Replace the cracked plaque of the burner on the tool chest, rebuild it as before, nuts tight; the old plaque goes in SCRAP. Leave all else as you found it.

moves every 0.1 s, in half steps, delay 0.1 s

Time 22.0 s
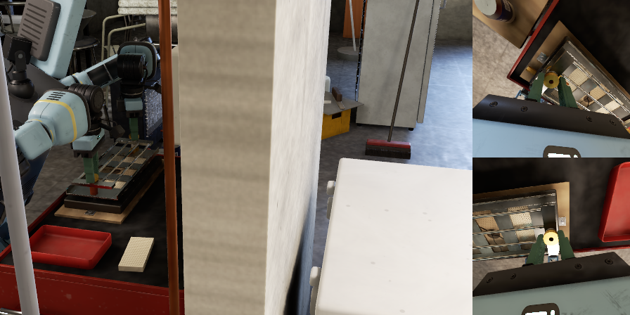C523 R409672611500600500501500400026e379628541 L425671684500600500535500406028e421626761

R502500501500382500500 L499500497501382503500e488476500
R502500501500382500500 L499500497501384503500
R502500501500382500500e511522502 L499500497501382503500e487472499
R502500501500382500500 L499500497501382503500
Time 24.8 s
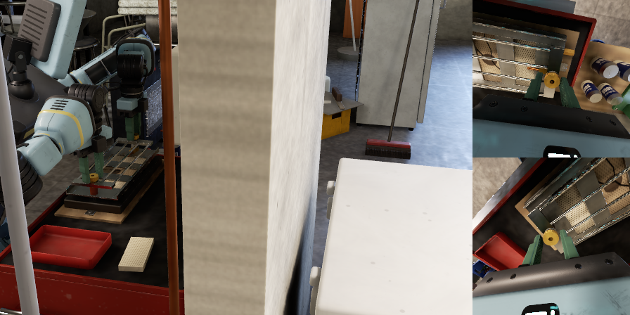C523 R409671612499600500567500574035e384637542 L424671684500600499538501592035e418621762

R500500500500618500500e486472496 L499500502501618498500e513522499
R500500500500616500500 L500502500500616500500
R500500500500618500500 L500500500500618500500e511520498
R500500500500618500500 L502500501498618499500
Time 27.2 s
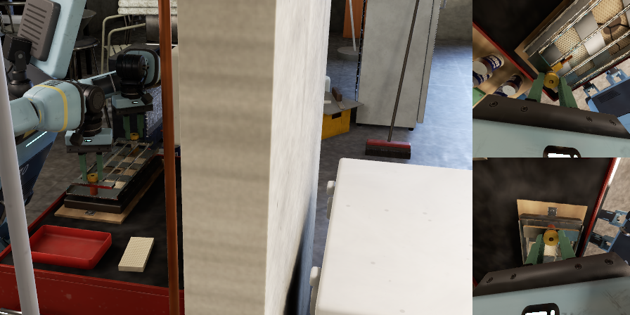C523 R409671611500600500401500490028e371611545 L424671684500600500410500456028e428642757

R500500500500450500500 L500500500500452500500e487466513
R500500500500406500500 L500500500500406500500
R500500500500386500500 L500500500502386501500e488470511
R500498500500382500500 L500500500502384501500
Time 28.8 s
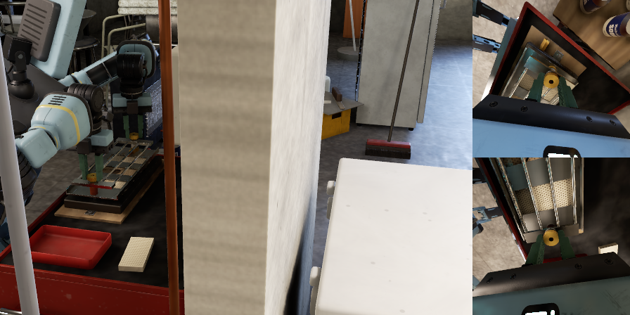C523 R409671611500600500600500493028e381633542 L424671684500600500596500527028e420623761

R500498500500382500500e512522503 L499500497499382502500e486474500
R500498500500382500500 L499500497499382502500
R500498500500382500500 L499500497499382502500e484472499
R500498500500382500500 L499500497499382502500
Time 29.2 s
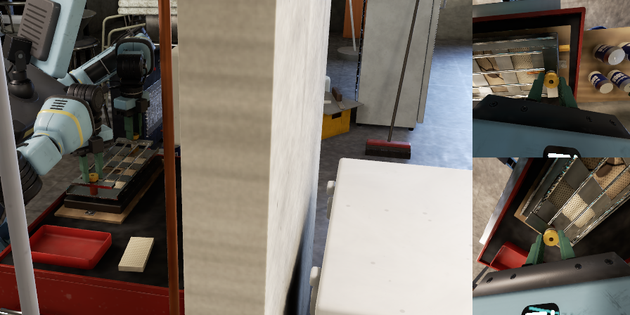C523 R409671611500600500560500580028e385640542 L425671684500600500529500596028e416616761

R500498500500382500500e511520505 L499500497499384502500e483474496
R500498500500382500500 L499500497501382503500
R500498500500382500500 L499500497501382503500e480470494
R501498498500384500510 L498500496499384502510
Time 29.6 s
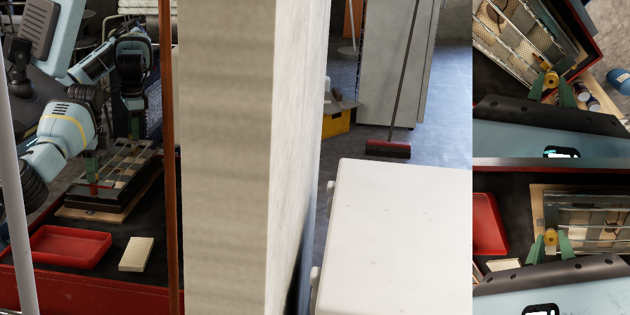C523 R409671612499600500475500597028e387645544 L425671684500600500444500583028e412610761

R501498498500418500508e507512507 L498500496500418500507
R500498500500466500500 L501500498502466501500
R500500500500528500500e492480495 L502500501500528500500
R500502500500582500500 L501500503498584499500
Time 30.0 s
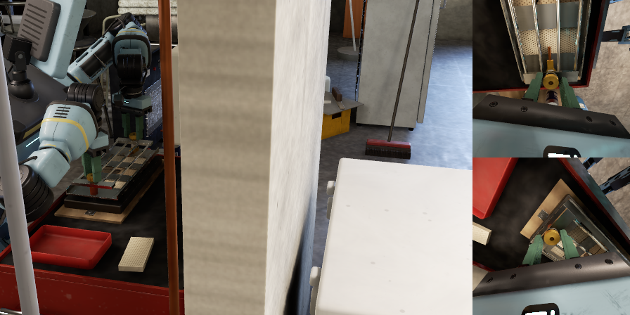C523 R409671611499600500433500575036e388647544 L424671684500600500412500547035e410607760

R500500500500610500500e487470491 L499500502499610497500
R499500502500618500500 L500500500501616498500
R500500500500618500500 L501500498500618500500
R500502500502618501500e487476494 L502502501500618500500
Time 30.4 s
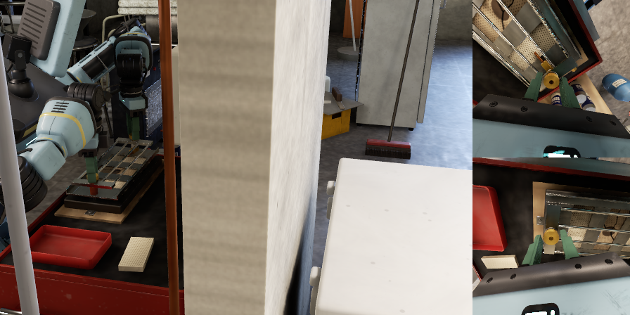C523 R409671612500600500501500600036e385641543 L424671684500600500466500594035e414613761

R500500500502618501500 L502500501498618499500
R498498499500618500500 L499498502498618499500e513526501
R500498500500618500500 L500498500499618497500
R500500500500616500500e487472499 L500500500499616497500e511520498
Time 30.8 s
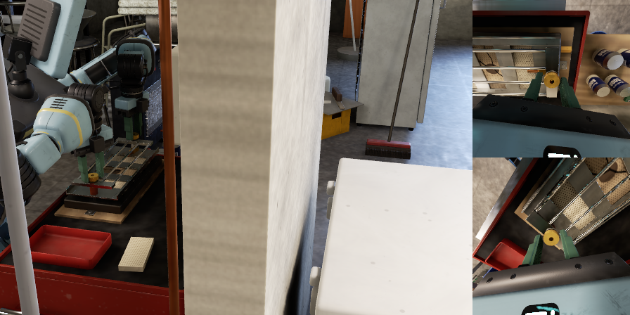C523 R409671611500600500585500553036e382634542 L425671684500600500561500579035e419622761

R500502500500618500500 L500502500500618500500
R500500500500618500500 L500500500500618500500e513524499
R500500500500618500500 L502500501498618499500
R500500500500618500500e486470500 L500500500499618497500e511522498
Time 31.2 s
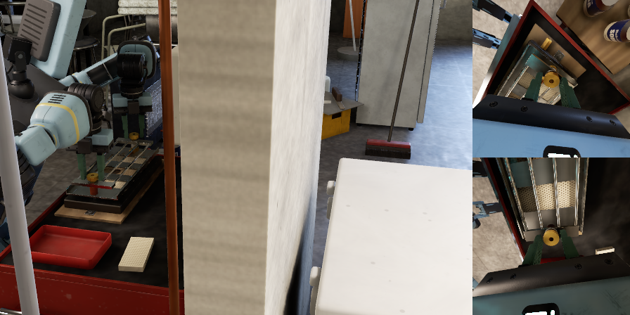C523 R409671611500600500595500468036e380629542 L425671684500600500600500502035e422627761

R499500502500616500500 L500502500499616497500
R499498502500616500500 L500500500501616498500e510520499
R500500500500618500500 L500500500500618500500
R500500500500618500500e483470504 L500500500500618500500e509520497
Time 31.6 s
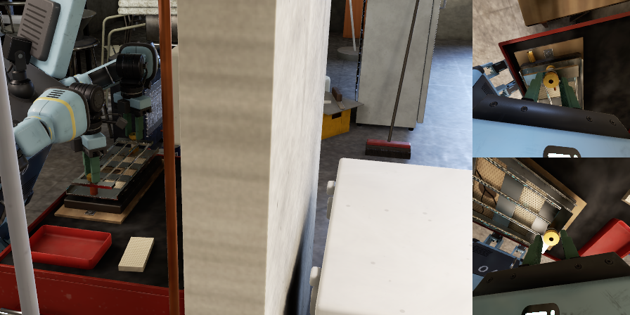C523 R409671611499600500545500411036e378624542 L424671684500600500573500431035e424631760

R500500500500618500500 L500500500498618499500
R500500500500618500500 L500500500499618497500
R500500500500618500500e486470507 L500500500499618497500e509520494
R500500500500616500500 L500500500500618500500
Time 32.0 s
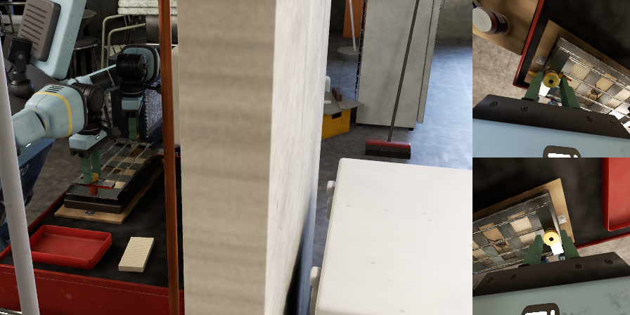C523 R409671611499600500448500414036e373617543 L424671684500600500481500402035e426637759

R500500500500616500500 L499500502500616500500e508520491
R500502500500616500480e482468512 L502502501498616499480
R500500500500584500500 L502500501498582499500
R500498500500536500500 L502500501501536498500
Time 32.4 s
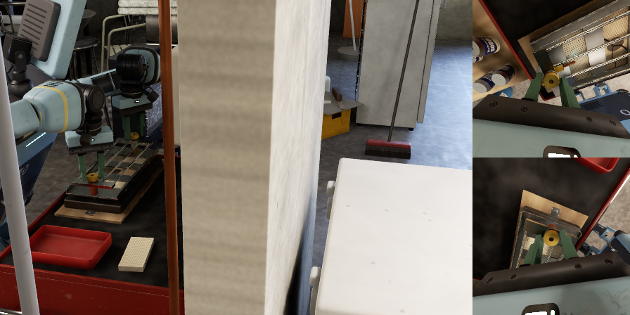C523 R409671611500600500403500474027e371611545 L424671684500600499418499443029e428641758

hold
R500498500500498500500 L502500501500498500500
R499498502500464500500e512518493 L500500500500462500500e488470511
R500498500500416500500 L500500500500416500500e483458515
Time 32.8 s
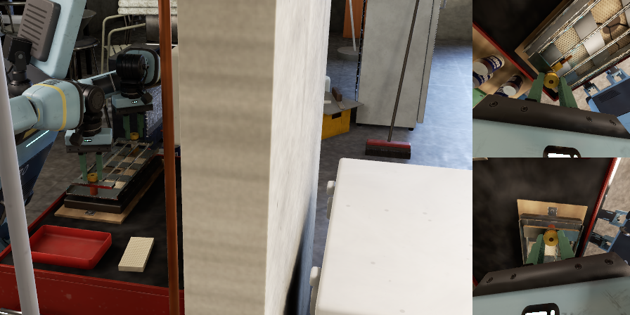C523 R409671611500600500401500489026e370610545 L424671684500600500410500457028e428642757

R500498500500388500500 L500500500502390501500
R500498500500382500500 L500500500502382501500e491474503
R500498500500384500500 L500500500502382501500
R500498500500384500500 L500500500500382500500e490476505
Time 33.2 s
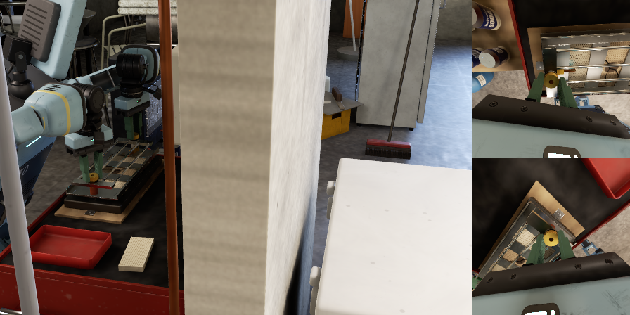C523 R409671611500600500434500425026e374618543 L425671684500600500463500407028e425634760

R500498500500382500500 L500500500502382501500
R500498500500382500500e513522499 L498500499501382503500e488474504
R500498500500382500500 L498500499501382503500
R500498500500382500500 L498500499502382501500
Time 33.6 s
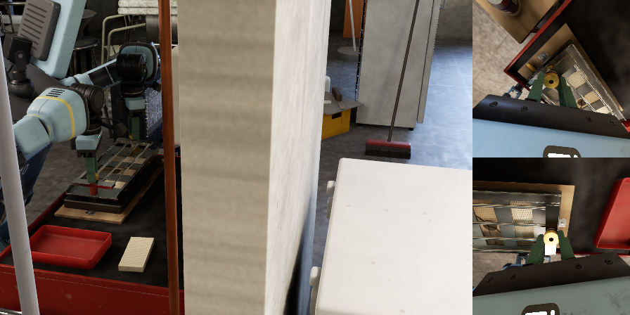C523 R409671611500600500527500404026e378625542 L425671684500600500558500419028e422628761

R500496500500386500500e512522500 L499500497501386503500
R500496500500394500500 L499500497501394503500
R500496500500394500500 L499500497501394503500
R500496500500388500500e512522500 L499500497501390503500
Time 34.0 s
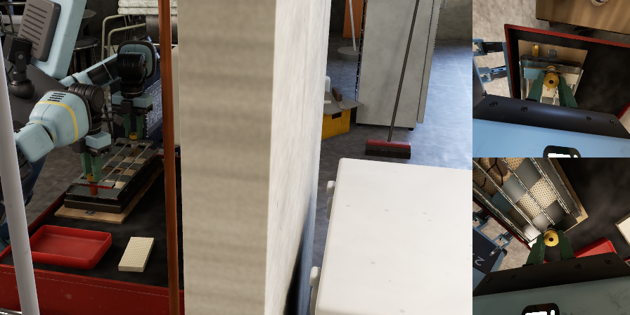C523 R409671611499600500585500447026e380629542 L425671684500600500598500480028e421625761

R500496500500384500500 L499500497499384502500
R500496500500384500500e511522502 L499500497499382502500e486472500
R500496500500382500500 L499500497499382502500
R500496500500382500500e511522502 L499500497499384502500
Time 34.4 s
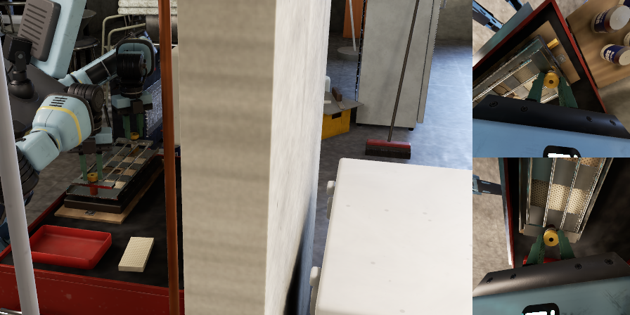C523 R409671612499600500595501530026e383635542 L424671684501600500579499561028e418620762

R500496500500382500500 L499500497501382503500e485474497
R501496498500382500500 L499500497501382503500
R501496498500382500500e509522504 L499500497499382502500e483472496
R501496498501382498500 L499500497499382502500
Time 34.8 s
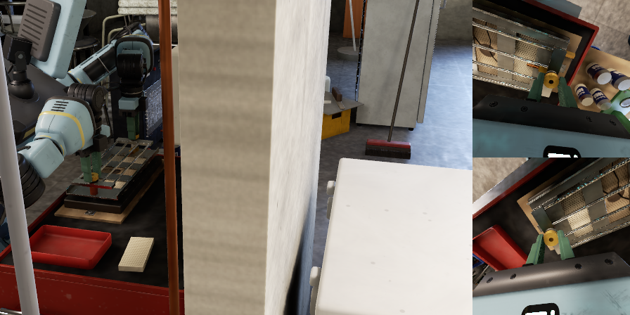C523 R409671612499600500526500597026e386642543 L424671684500600500492500600028e414613761

R501496498501382498500 L499500497499382502500e480470494
R501496498500382500500 L499500497501382503500
R501496498500404500500e507514504 L499500497502404501500
R501496498500452500500 L499500497500452500500
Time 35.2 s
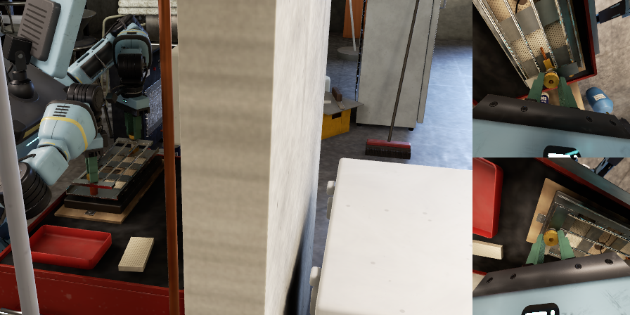C523 R409671612499600500450500587026e388646544 L425671684500600500424500564028e411608760

hold
hold
R500500500500500500500
hold
hold
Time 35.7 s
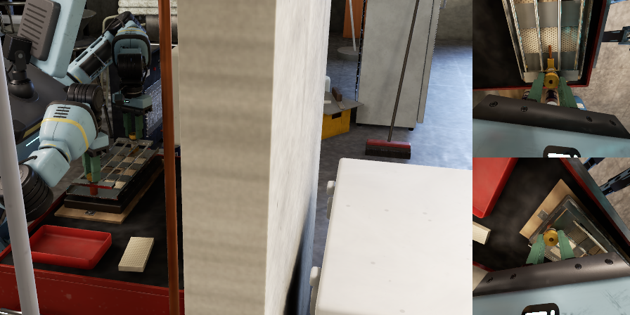C523 R409671612499600500433500574026e388647544 L425671684500600500412500547028e410607760

hold
R500500500500500500510 L499500497499502502510
R500500500500500500509 L499500497499502502507
L499500497500500500500
hold
R500500500500502500500 L500500500500502500500
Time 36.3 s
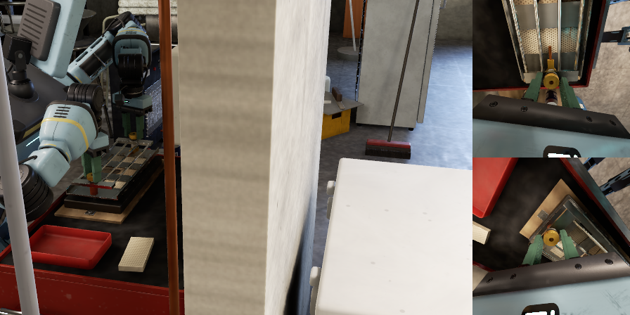C523 R409671611499600500433500574035e388647544 L425671684500600500411500547035e410607760

R500500500500536500500e492480495 L500500500500536500500
R501498498500584500500 L500500500500584500500
R501496498500610500500 L500500500498610499500
R500498500502616501500e485472493 L500500500498616499500
